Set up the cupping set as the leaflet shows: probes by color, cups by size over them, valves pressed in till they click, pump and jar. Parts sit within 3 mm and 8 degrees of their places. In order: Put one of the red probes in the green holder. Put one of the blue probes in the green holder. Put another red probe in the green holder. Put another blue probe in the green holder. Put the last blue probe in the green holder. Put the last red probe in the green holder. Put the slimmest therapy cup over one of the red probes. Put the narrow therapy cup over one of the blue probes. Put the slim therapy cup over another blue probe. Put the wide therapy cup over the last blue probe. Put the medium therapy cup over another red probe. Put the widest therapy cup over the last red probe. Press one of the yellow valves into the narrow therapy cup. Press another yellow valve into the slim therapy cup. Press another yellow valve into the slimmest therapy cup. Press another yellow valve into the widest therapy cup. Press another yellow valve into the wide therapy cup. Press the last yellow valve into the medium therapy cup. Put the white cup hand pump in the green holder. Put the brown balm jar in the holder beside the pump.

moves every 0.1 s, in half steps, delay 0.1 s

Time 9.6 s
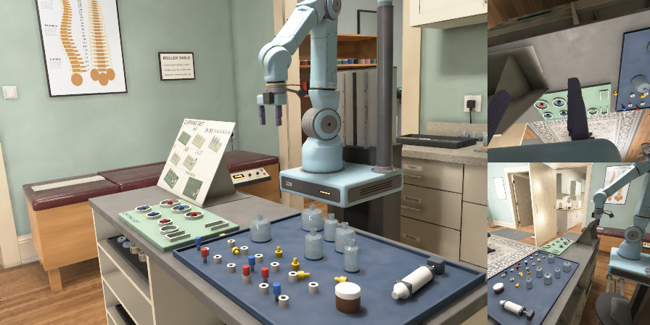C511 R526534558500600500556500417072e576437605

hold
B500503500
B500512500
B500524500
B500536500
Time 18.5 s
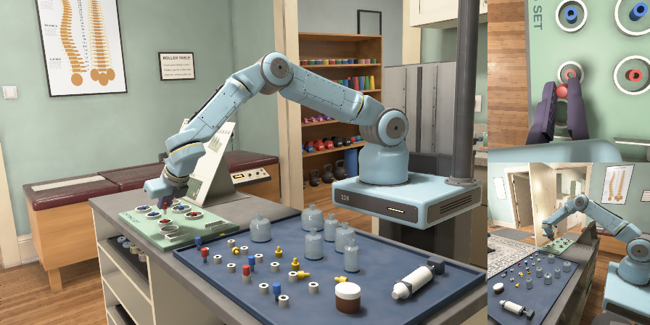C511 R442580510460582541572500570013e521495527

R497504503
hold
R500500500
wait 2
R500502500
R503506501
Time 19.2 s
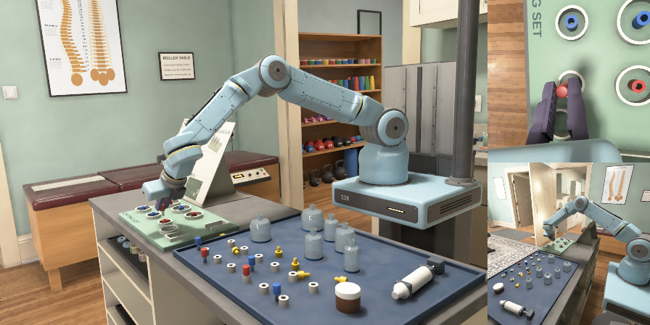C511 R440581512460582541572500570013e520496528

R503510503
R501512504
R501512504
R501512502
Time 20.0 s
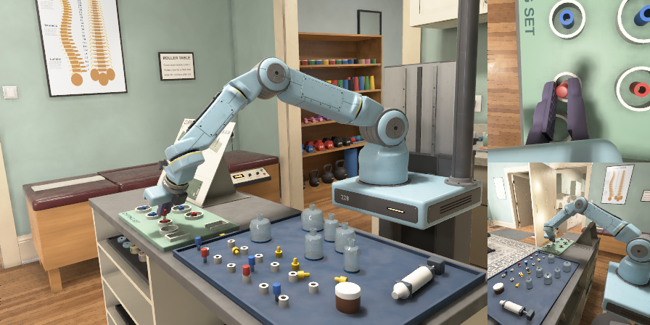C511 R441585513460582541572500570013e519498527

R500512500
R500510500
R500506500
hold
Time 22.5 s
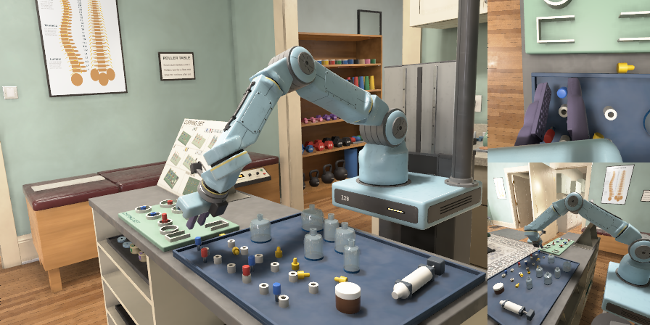C511 R469581470460582541572500570021e532494503

R520498468
R509498484
hold
R501500502
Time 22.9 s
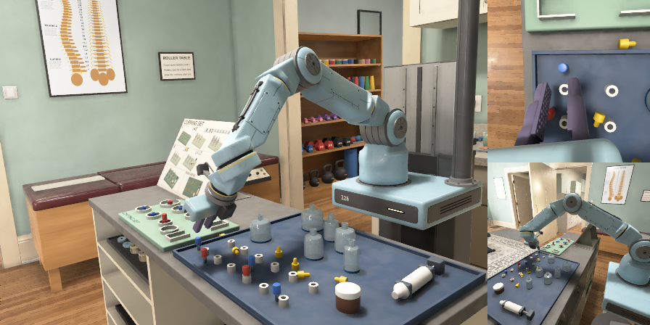C511 R473580464460582541572500570021e535495499

hold
R498502501
R495512504
R491522510
R486530514
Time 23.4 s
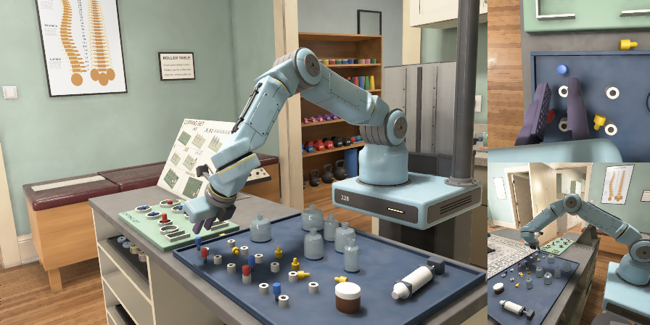C511 R472582465460582541572500570021e535496499

R483534516
R484530515
R489522511
R493512505
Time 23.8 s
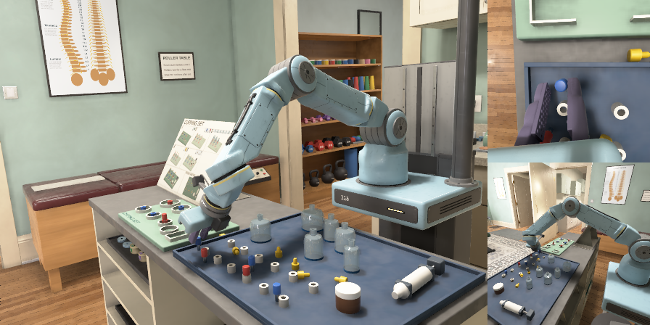C511 R469589468460582541572500570021e532500499

R494508500
hold
R500500500
R500498500500500500491
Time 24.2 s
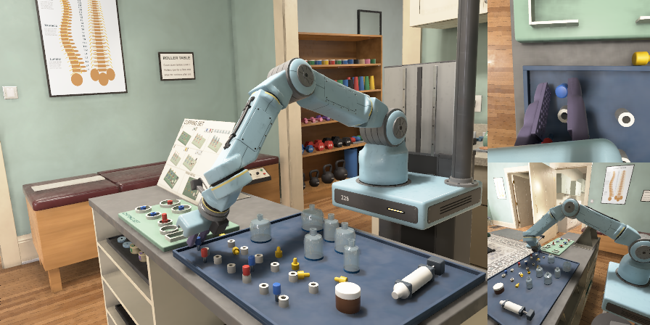C511 R468590469460582541572500570021e531501499

hold
R500500500
hold
R500500500500500500497
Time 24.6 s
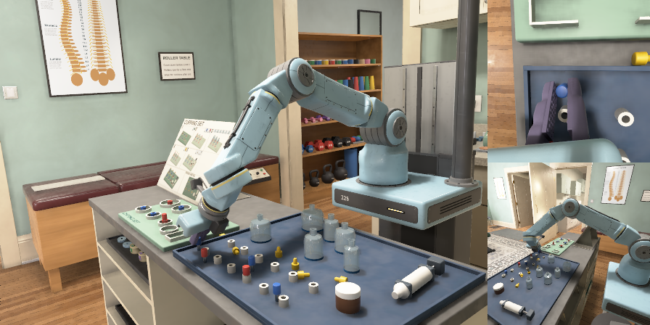C511 R468590469460582541572500570013e531501499

hold
R500500500500500500496
R498490505500500500509e496494510
R494474511
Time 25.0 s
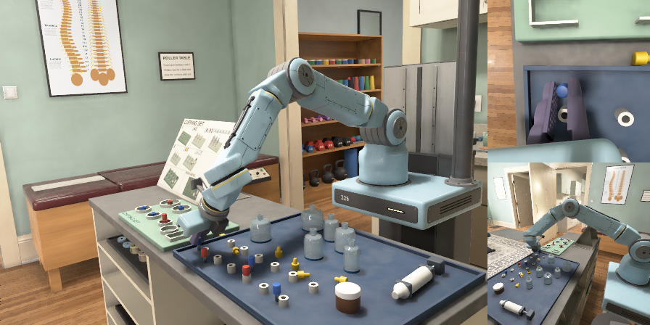C511 R468589469460582541572500570013e531501500

R482458529
R469448547
R455450570
R447464584
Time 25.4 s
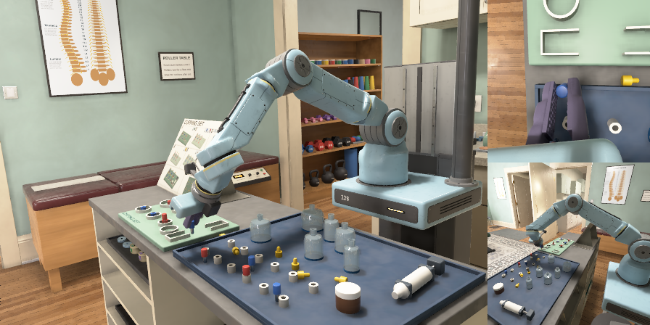C511 R463580477460582541572500570013e531495505

R442482590
R439494594e473498561
R437500594e471504561
R437500596e472508559
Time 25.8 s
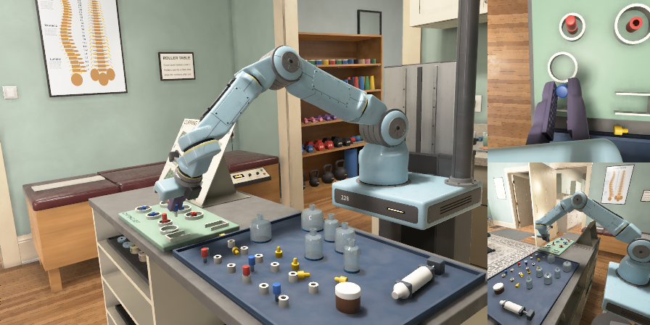C511 R449577499460582541572500570013e524492521

R439498594
R437500596
R437500596
R439500594
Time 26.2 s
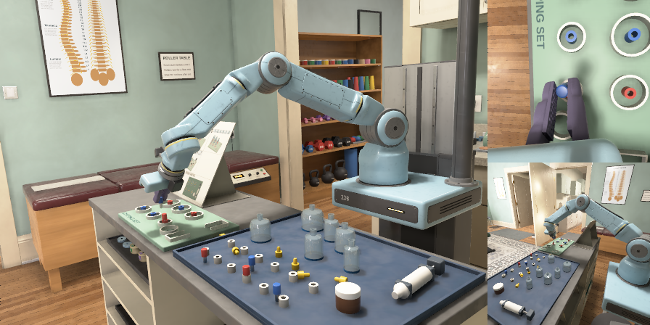C511 R437577518460582541572500570013e521494530

R439500594
R439502594
R444506585e476542548
R452512573501500502500e478544541
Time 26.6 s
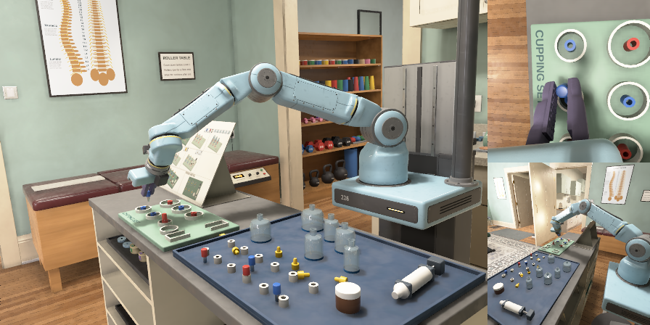C511 R424577538460582541572500570013e515500540

R465522553
R481528527
R491524510
R497512503
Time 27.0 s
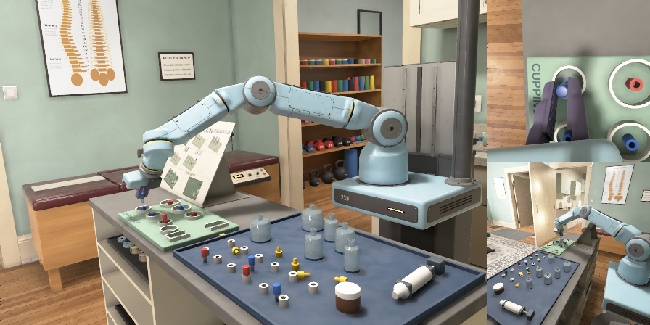C511 R418582548460582542572500569013e512509547

hold
hold
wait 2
R500502500
R501508502499500498500
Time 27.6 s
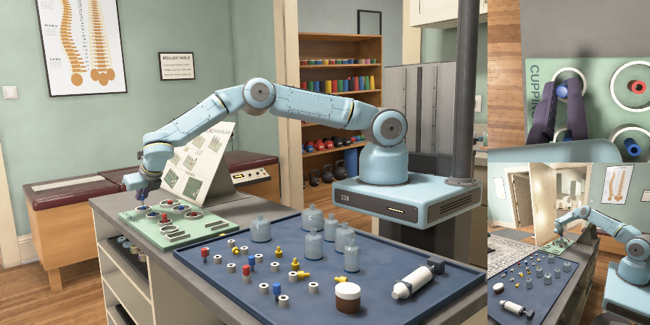C511 R418583548460581542572500570013e511510547

R501512502
R501512502
R500510500
R500512500
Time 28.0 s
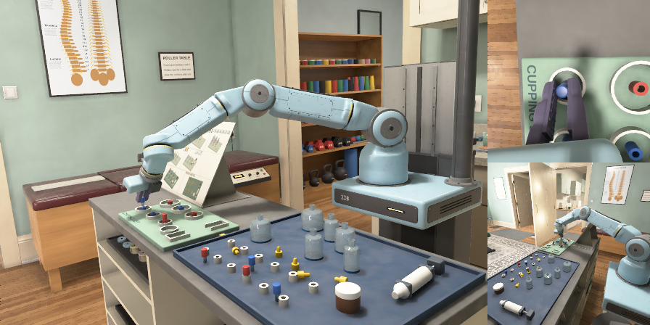C511 R418585549460582541572500570013e511512547

R500512500
R500512500
R500510500
R500508500
